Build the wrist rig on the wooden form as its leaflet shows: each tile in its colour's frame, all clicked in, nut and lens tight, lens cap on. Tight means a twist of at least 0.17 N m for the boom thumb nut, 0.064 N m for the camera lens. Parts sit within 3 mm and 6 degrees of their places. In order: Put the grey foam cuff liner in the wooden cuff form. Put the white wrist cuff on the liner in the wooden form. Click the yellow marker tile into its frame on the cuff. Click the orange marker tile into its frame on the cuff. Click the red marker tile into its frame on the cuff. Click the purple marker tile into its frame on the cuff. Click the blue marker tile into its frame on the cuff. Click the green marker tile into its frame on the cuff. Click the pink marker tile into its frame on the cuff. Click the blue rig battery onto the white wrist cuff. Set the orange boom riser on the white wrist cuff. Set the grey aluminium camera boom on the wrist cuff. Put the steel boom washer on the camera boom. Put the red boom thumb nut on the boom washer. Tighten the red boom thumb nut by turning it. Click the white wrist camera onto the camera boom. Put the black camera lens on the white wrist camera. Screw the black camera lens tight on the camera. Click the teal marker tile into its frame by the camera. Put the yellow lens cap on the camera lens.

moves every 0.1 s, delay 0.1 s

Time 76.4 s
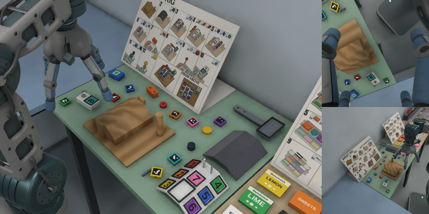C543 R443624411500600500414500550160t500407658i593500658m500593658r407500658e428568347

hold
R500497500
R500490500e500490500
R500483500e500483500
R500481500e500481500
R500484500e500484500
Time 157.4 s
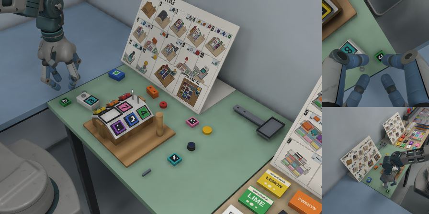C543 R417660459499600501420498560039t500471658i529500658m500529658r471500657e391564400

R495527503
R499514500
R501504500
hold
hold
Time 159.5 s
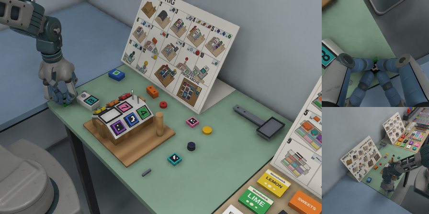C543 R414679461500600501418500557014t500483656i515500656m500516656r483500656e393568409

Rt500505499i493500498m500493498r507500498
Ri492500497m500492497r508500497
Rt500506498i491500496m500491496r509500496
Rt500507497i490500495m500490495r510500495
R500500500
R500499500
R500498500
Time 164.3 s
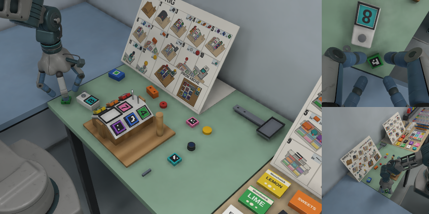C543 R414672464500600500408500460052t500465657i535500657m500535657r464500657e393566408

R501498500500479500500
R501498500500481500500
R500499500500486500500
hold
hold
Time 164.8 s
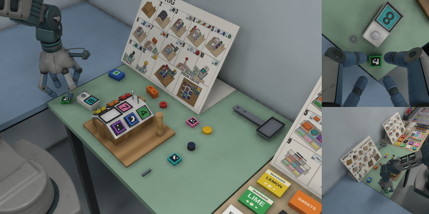C543 R414671464500600500428500430052t500464657i535500657m500535657r464500657e393566408

hold
R500506499500500500500
R500513499
R500515500500499500500
R500513500
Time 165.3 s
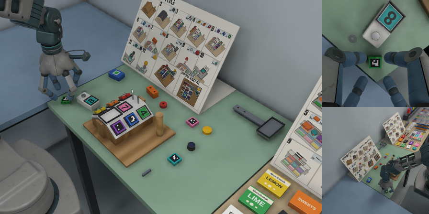C543 R414674464500600500429500430052t500464657i535500657m500535657r464500657e394566409

R500512500
R500510499
R500506500
hold
hold
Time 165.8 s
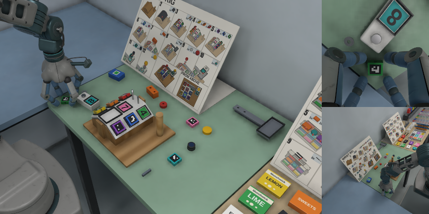C543 R414680464500600500430500429052t500464657i535500657m500535657r464500657e395568412

hold
Rt500511500i488500500m500489500r511500500
R501500500501501499500
Rt500511500i488500500m500488500r512500500
R500500500500500500500t500501499i498500498m500497498r502500498
Rt500503497i493500496m500493496r507500496
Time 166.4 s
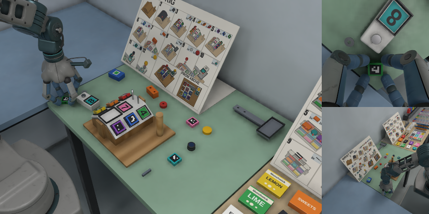C543 R414680464501600501429501430038t500472658i528500659m500529658r471500658e395568412

hold
Rr506500497
hold
R501498500t500505499i492500497m500491497r508500497
R501489500t500509496i485500493m500484493r516500493
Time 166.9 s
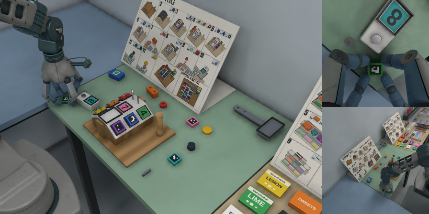C543 R414680464500600500429500429038t500472657i528500657m500529657r471500657e395568412

R501477500500501500500t500513495i479500490m500479490r521500491
R504463498500504500500m500479490
R508453495500508500500t500512495m500479490
R511447494500510500500r520500491
R514446493499510500500
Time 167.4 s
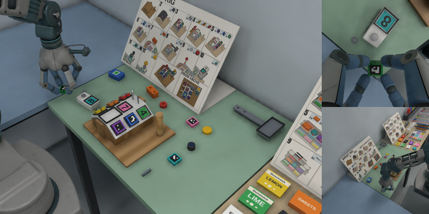C543 R416665463501600501425501434036t500473656i527500657m500528657r472500656e393564404

R519449491499511501500e497496484
R525454488499512501500
R534464482499513500500
R544475479499513500500
R550487477499512500500
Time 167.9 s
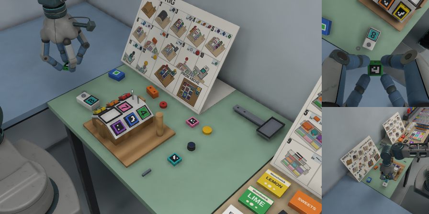C543 R427640457501600501413501451036t500473656i527500657m500528657r472500656e392561395

R551496475499511500500
R551500475500511500500
R551500476500511500500
R551500475500511500500
R551501475500511500500
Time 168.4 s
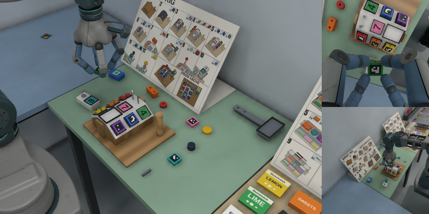C543 R454636444500600501404500471036t500473656i527500657m500528657r472500656e400561397

R550505476502511503500
R548513477506511506500
R541523480511511511500
R530531484516510516500
R521537488519509520500
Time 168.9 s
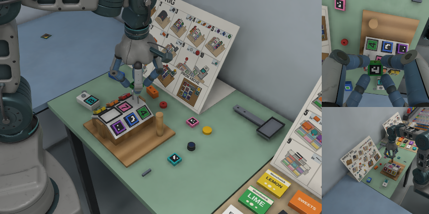C543 R480642431491599509401492491036t500473656i527500657m500528657r472500656e421562400

R515541491521509523500e579520481
R507538497518507519500e566522482
R500532502513504513500e544520486
R497520504507502507500
R498508502
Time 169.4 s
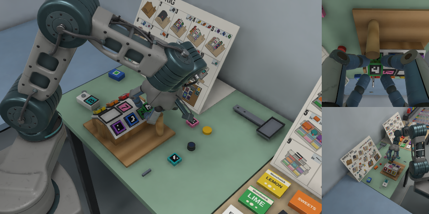C543 R486661429464584541408462497036t500473656i527500657m500528657r472500656e454571393

hold
hold
R497505503500499500500
R494510505
R494510505500499500500
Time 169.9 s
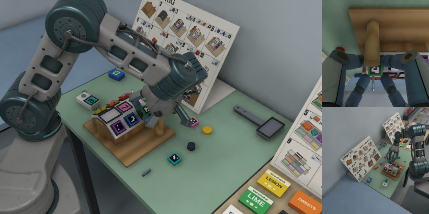C543 R485664430462582543409460496036t500473656i527500657m500528657r472500656e456572393

R496507503
R498506503
R498505503
R497504502
hold
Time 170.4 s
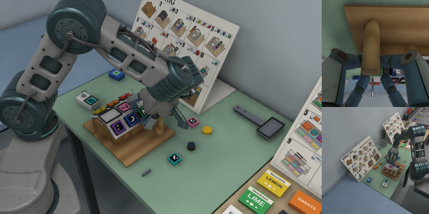C543 R483667431462582543409460495036t500473656i527500657m500528657r472500656e456573394

R498504502
hold
Rt500509497i485500494m500484493r516500494
R499502501t500503499i495500498m500494498r505500498
R500500501t500499500i501500500m500501500r499500500
R500500501t500497500i503500500m500503500r497500500
R500498500
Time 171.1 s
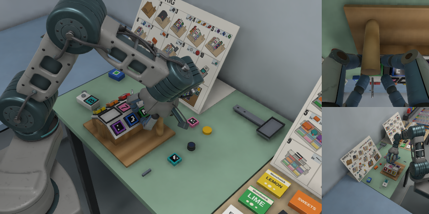C543 R483667431462582543409460495039t500472656i529500657m500529657r470500657e456573393

R503490497499500499500
R505479495497501498500
R502464500490502492500t500499500i502500500m500501500
R496453508482503487500t500498500i503500500m500502500r499500500
R490448515478504483500t500498501m500502501r498500501
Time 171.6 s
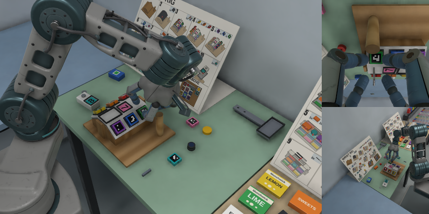C543 R485656430469589534406467501043t500469656i531500657m500531657r469500657e449569395

R490449518478505483500t500498501i502500501
R487455524482505485500
R483464530485505487500
R478475538489505491500
R474484545494505495500
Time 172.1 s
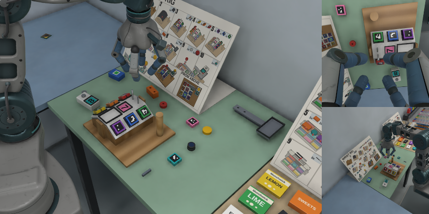C543 R478633442497600504402496517047t500467657i533500658m500533658r467500658e420562403

R473493548497505497500
R473498548499505499500
R473500548500505500500e499509521
R474501548500505500500e499511525
R474501548500505500500e501512526
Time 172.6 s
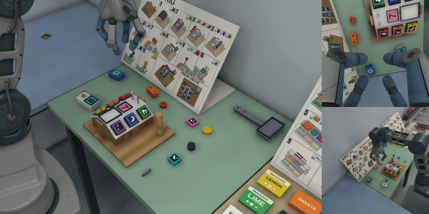C543 R464630468500600500404500527047t500467657i534500658m500533658r467500658e417565413

R474501547500505500500
R475501547501505500500
R475500548501505500500e501520532
R475500548501505500500e502523535
R476501547501505500500e508518533
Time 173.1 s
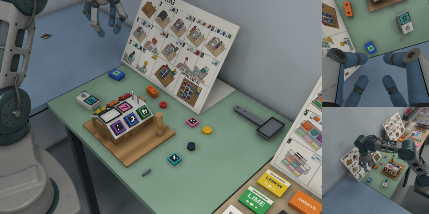C543 R450630494500600499407500536047t500467657i534500658m500533658r467500658e417573429

R494500529501507500500e512509521
R518499504501510500500e514498504
R534497482501509500500e518486486
R540497468500507500500e517481476
R541499463500505500500
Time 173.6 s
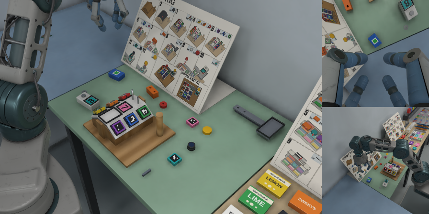C543 R455630499500600500413500549047t500467657i533500658m500533658r467500658e425574435

R539499462500505500500
R539500461500505500500
R540500461500505500500
R540499461500505500500
R539499462499505500500
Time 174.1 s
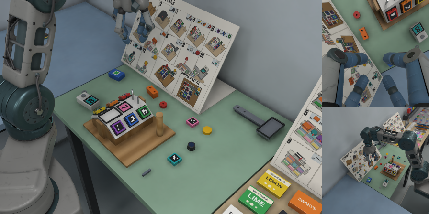C543 R476630478500600500418500557047t500467657i533500658m500533658r467500658e431567422

R539500462499505500500
R539500463500505500500
R539500462500505500500
R539500462500506500500e516502491
R538506463499506500500e516503493
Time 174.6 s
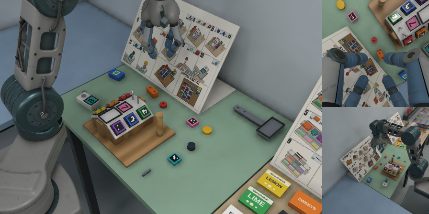C543 R497630457500600500424499564047t500467657i533500658m500533658r467500658e439565413

R537513465499505499500
R533525469500506499500
R526536474500506500500
R519545481500506500500
R513550487500505499500
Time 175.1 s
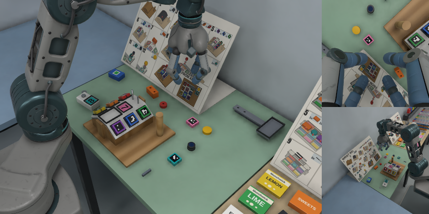C543 R514643440499600500431499572047t500467657i533500658m500533658r467500658e449567409

R510551490500505499500
R508551492500505499500
R507544494500504499500
R504534497
R501520499500501499500
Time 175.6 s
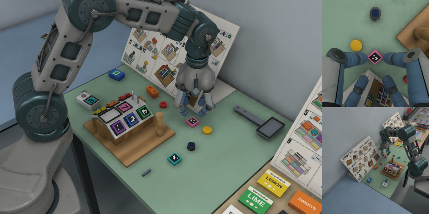C543 R519667435500600500437500578047t500467657i533500658m500533658r467500658e458572410

hold
R499501500
hold
Rt500502500i497500500m500497500r503500500
R500505500t500503499i494500498m500494498r506500498e501506503
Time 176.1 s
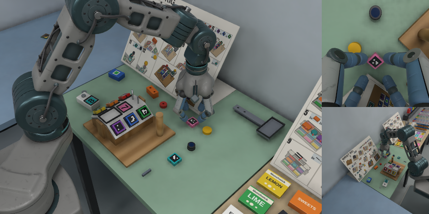C543 R519672435500600500438500578047t500467657i533500658m500533658r467500658e460573411

R500513500t500501500i498500500m500498500r502500500
R499516500499501501500t500505498i492500497m500492497r508500497
R500515500t500500501i500500501m500501501r500500501
R500510500500500500500t500505498i492500497m500492497r508500497
Rt500498501i502500501m500502501r498500501
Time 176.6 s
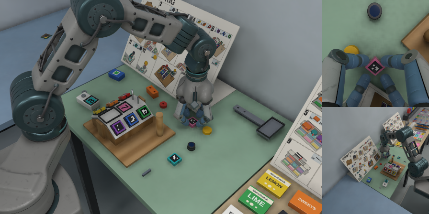C543 R519679435499600499438500579038t500471657i527500657m500527656r473500656e462576413

Rt500504499i494500498m500494498r506500498
Rt500498502i503500502m500503502r497500502
Rt500502499i497500499m500497499r503500499
Rt500504501i497500502m500497502r503500502
Rt500511500i491500501m500491501r509500501
Rt500510501i491500501m500491501r509500501
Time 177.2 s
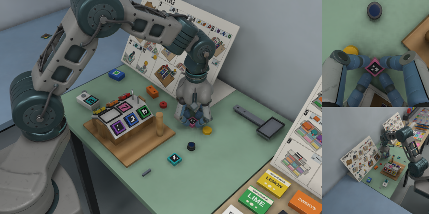C543 R519679435500600500438500578029t500475657i523500657m500523657r477500657e462576413

Rt500503500i499500500m500499500r501500500
Rt500500498i496500497m500496497r504500497
Rt500501497i494500496m500495496r506500496
Rt500504498i492500497m500492497r508500497
Rt500504499i493500498m500493498r507500498
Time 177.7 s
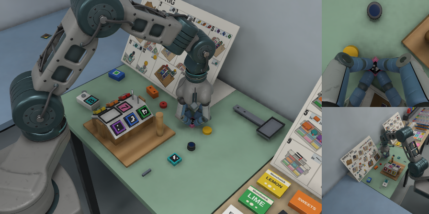C543 R519679435500600500438500578016t500481655i516500655m500516655r484500655e462576413

Rt500504499i494500498m500494498r506500498
Rt500503499i493500497m500493497r507500497
Rt500503499i492500496m500492496r508500496
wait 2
R500500500
Rt500500499i495500497m500496497r505500497
Rt500494501i504500500m500505500r496500500
Rt500488502i512500501m500512501r488500501
Rt500488503i514500502m500514503r486500502
Ri510500502m500510502r490500502
